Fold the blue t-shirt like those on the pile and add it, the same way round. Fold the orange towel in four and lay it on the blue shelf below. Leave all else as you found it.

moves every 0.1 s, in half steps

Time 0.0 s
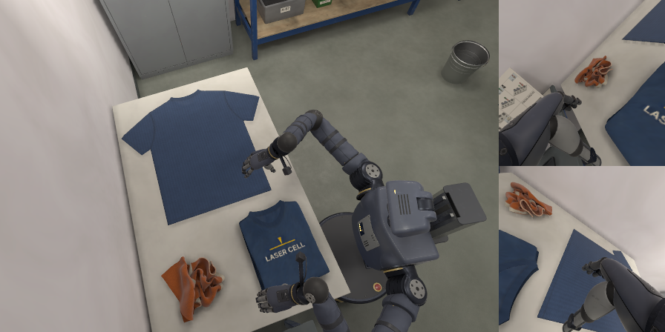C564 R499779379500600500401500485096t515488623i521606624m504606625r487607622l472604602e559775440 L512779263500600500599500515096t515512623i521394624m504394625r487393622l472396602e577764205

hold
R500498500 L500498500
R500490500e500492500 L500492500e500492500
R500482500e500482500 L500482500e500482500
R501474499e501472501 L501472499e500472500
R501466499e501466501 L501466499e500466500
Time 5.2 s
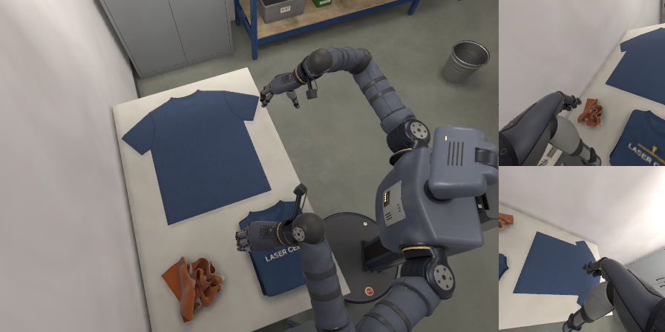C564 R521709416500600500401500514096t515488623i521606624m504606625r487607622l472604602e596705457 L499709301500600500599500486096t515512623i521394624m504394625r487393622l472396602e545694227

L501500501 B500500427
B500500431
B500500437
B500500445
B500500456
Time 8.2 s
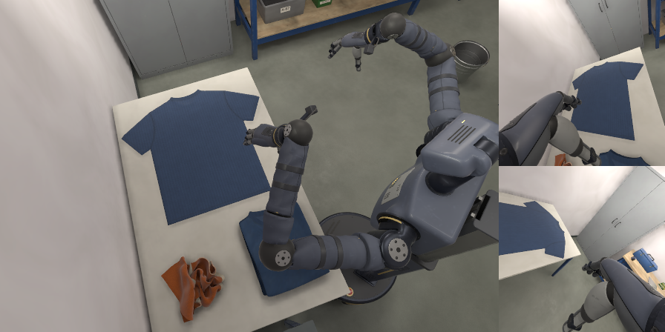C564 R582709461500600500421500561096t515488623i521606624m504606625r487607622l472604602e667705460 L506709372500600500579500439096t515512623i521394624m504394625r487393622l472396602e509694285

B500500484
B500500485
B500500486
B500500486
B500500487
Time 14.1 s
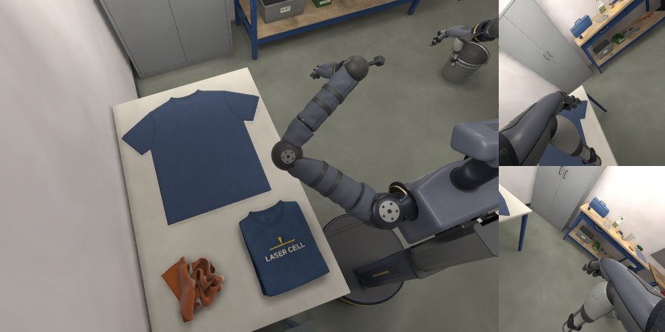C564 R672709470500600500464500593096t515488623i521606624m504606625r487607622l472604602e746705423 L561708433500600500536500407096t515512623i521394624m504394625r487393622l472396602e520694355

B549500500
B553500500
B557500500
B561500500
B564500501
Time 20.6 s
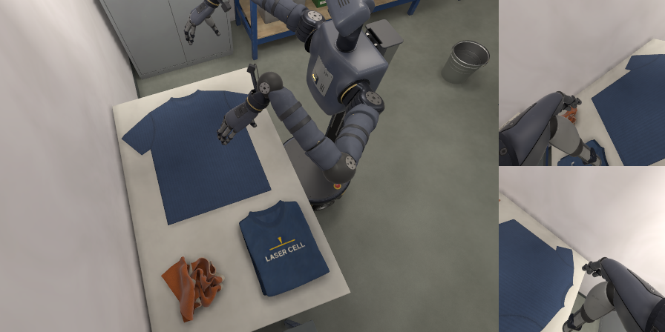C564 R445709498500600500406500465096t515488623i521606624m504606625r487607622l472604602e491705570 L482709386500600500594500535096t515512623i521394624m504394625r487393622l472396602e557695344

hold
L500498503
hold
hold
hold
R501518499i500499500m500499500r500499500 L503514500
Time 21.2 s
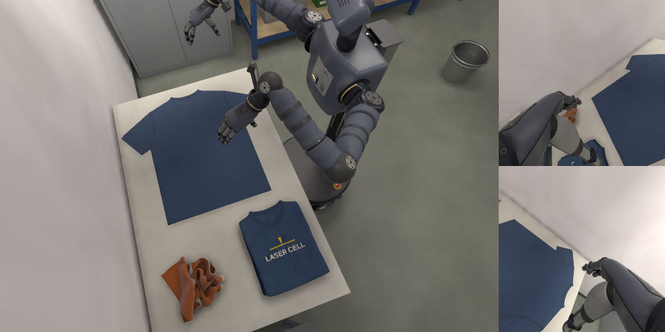C564 R445709498500600500406500465096t515488623i521606624m504606625r487607622l472604602e491705570 L482708387500600500594500535096t515512623i521394624m504394625r487393622l472396602e557694344

R501536499i500499500m500499500r500498500l500499501 L504530499t500499500r500501500l500501500
R503548500t500506502i500497501m500498500 L504542499t500495502i500503501m500502500
R504554499500502500500t500503501i500498501m500497500r500498500l500498501 L506546497500502500500t500498501i500502501r500502500l500501501
R504560499t500504501i500496501m500498500 L507552496l500502502
R507564499500502500500t500501500i500498500m500497500r500497500 L509556497t500499500r500503500l500502501
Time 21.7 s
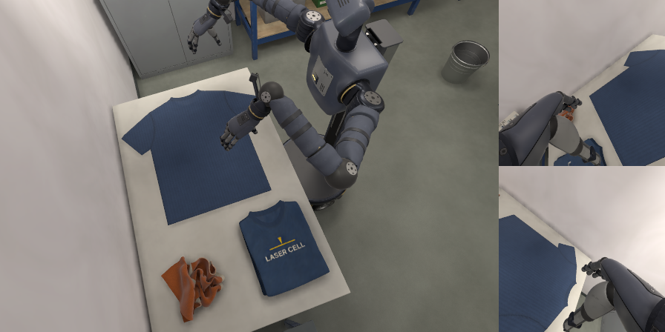C564 R446723498500600500406500466096t515492624i521602625m504603625r488604622l472602603e494711574 L483720386500600500594500534096t515509624i521397625m504396625r488395622l472397603e559700341

R510568499t500505501i500498500m500499500l500499501 L509562497i500501500m500502500r500502500
R513572499t500502500i500498500m500497500r500497500l500501500 L511566497500502500500t500498500i500502500m500504500r500503500l500501500
R514576500t500505501i500497501m500498500r500497500l500497502 L511568497t500494501m500501500e522530485
R517578500500502500500t500512501i500494501m500496500r500495500l500495503 L511570497t500497500m500503500r500503500l499499500e523524486
R520578500t500501500i500499500m500499500 L513574496i500498499m500504500r500503500
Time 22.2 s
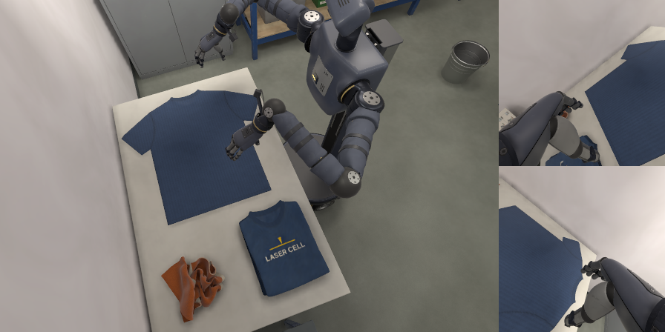C564 R450743498500600500406500467083t515500626i521597626m504600625r488598622l472599605e499717579 L486738385500600500594500533088t515504625i521403627m504398625r488399622l473403606e564708337

R521578499t500508501i500496501m500497501r500496500l500496502 L516576496500502500500t500497500m500505500r500505500l500501500
R523580501t500497499i500501499m500496500r500497500l500498501 L516578496i500497498m500505500l500502501
R525580501500502500500t500499499i500499499m500495500r500495500l500497501e518510516 L516578496t500495500i500500498m500505500r500505500
R528580501i500500499m500496500 L516580496i500503498m500505500r500504500l500503501
R528578501t500501499i500494500m500495500r500495500l500497501 L517580495t500496500i500496499m500502500r500502500l500502501
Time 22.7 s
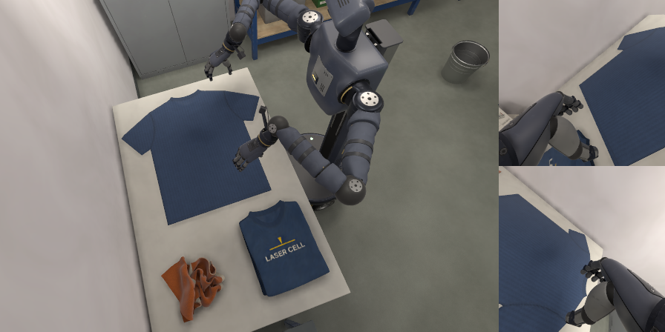C564 R456765497500600500405500468078t515501625i521595626m504594626r488592622l472593608e503722583 L490760384500600500595500533077t515499624i521407626m504407625r488406622l472405607e570718334

R531576501t500503500i500496500m500495500r500495500l500496501 L518580496t500482500i500501501m500506500r500503500l500503501
R537574501t500507500i500493500m500492500r500495500l500493501 L517580495t500495500i500507499r500505500l500507502
R545570504t500503500i500499500m500499500l500497501 L518578496t500497500i500508499m500505500r500505500l500508502e518524496
R552566508t500513500i500494500m500497500r500497500l500499500 L521576496t500498500i501505499m500505500r500508500l500508501
R556562510t500505500i500494500m500495500r500495500l500495500 L523574495t500497500i501510500m500505500r500505500l500506500
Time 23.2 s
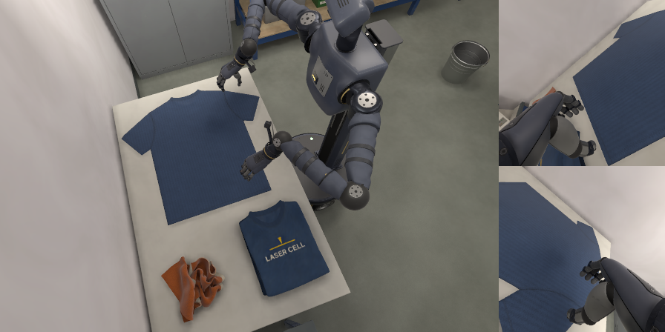C564 R467785499500600500405500468064t515509625i521587626m504588626r488585622l472587609e507727586 L495782383500600500595500533062t515490625i521412626m504414625r488413622l472415609e576727333

R559560507t500510500i500489500m500488500r500491500l500491500 L524572496t500494500i500510500m500508500r500508500l500505500
R556558507t500503500i500491500m500489500r500495500l500495500 L521568496t500497500i500510500m500505500r500505500l500505500
R551558507t500503500i500495500m500495500r500495500l500496500 L518566496t500497500m500505500r500505500l500505500
R542556507t500503500i500497500m500497500r500497500 L511564497t500497500m500505500r500505500
R538552505t500502499i500497499r500497500 L509560497t500496500
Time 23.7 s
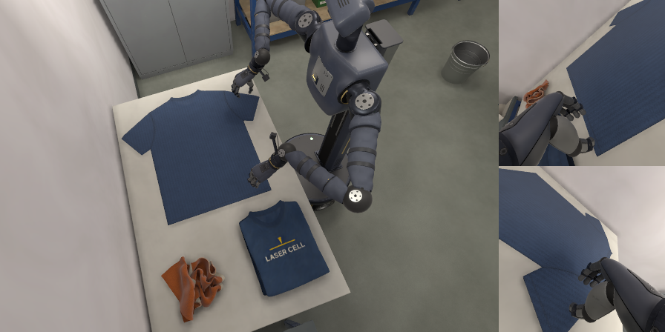C564 R482801500500600500405500468044t515517625i521576626m504575626r488576622l472578609e510731587 L500801382500600500595500533045t515484625i521425626m504423625r488423622l472423609e580735334

R532550505t500510498i500493499m500496499 L507554499t500493499i500505499m500502500e500514503
R527546505t500501500i501500500m500500499 L506548500t500487497i500508498m500503499
R521542505i500502501m500501500 L504544499t499500500i500499500m500501500
R518536505 L503536500
R510520502i500501500 L500520500t500506501
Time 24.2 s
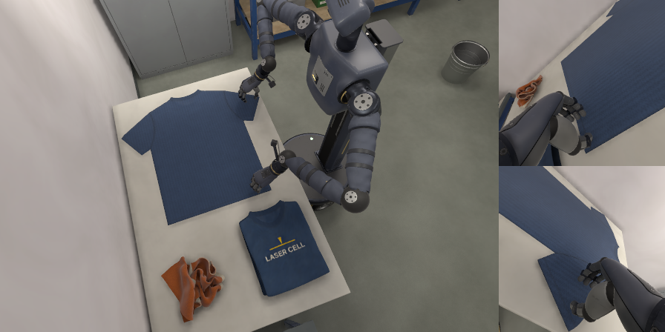C564 R489813502500600500405500468040t515520624i521574626m504574625r488575622l472578609e510736586 L502814382500600500595500533037t515478624i521427625m504426625r488425622l472423609e579739335

Lm500499500
hold
hold
hold
R500508500 L501508499
R500516500 L500516500
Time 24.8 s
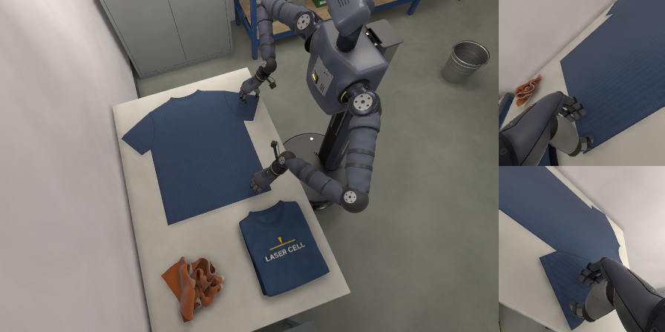C564 R489815502500600500405500468040t515519624i521574625m504574625r488575622l472578609e510737586 L502816382500600500595500533040t515480624i521426626m504425625r488425622l472423609e579740335

R503516500 L500516500
R501514501 L500514500
R500512500 L500512500
R500508500e494500497 L500508500
R500504500e496498498 L500504500
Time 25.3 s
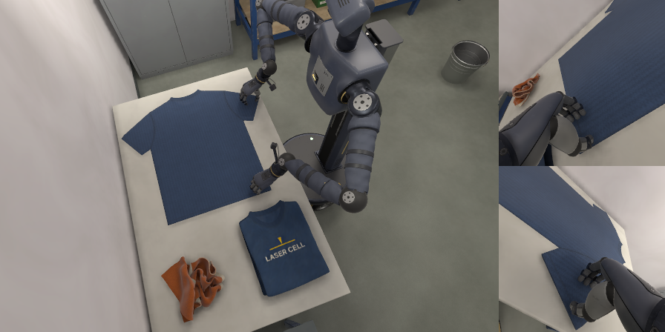C564 R490819502500600500405500468040t515519624i521574625m504574625r488575622l472578609e509738585 L502819382500600500595500533040t515480624i521426626m504425625r488425622l472423609e579742336

Re497498500
hold
hold
hold
R500502500 L500502500
R500504500 L500504500
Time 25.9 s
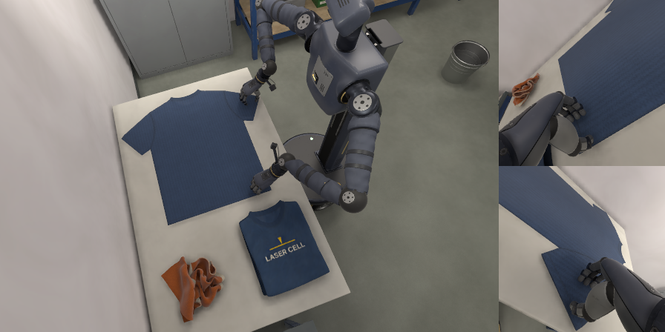C564 R489819502500600500405500468040t515519624i521574625m504574625r488575622l472578609e509738584 L502819382500600500595500533040t515480624i521426626m504425625r488425622l472423609e579742336

R500504500
R500504500 L500502500
R500504500 L500502500
R500504500 L500504500
R500504500
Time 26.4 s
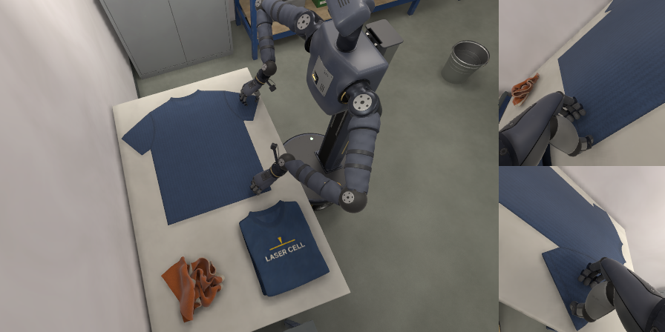C564 R489820502500600500405500468040t515519624i521574625m504574625r488575622l472578609e509739584 L501820382500600500595500533040t515480624i521426626m504425625r488425622l472423609e579742336

L500504500
R500504500
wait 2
R500506500 L500504500
L500506500m499500501
Ri499500500
R500504500m499500500
Rt500504500i500498500m500499500r500494500l500493500 Lt500497500i500502500m500501500r500507500l500506500
Rt501511498i500495499m500497499 L500506500t501490498i500505499m500502499
R497506500t502521495i500489498m500494499 L499506499t501481496i500510498m500505499l500505500
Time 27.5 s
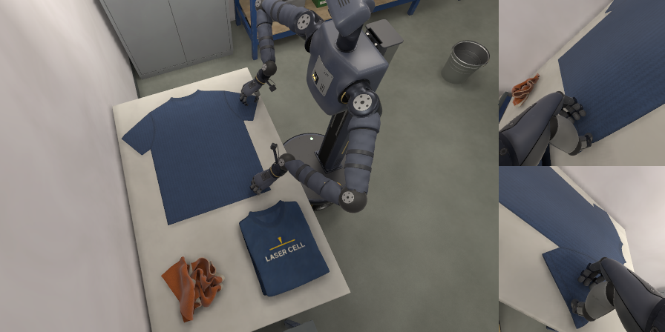C564 R489820502500600500405500468031t515526623i521571625m504572625r488570622l472571609e509739584 L501820382499600500595501533031t516474623i521429625m504428625r488431622l472428609e579743336

Rt503529491i500484496m500491498r500497500l501498500 Lt502474492i500515496m500508498r500502500l500503500
R497504500t502526490i500484496m500491498r500497500l500497500 L500506500t503473490i499516496m501509498r500502500l500503500
Rt501513495m500493499r500495500l500495500 L500504500t502484495m500507499r500504500l500504500
R499502499t500503500i500494499r500494500l500494500 L499504499t500493498i500508499m500505500r500505500l500505500
Rt500499502i500495500m500498501r500495500l500495500 L497504497t500497500i500507499r500505500l500505500
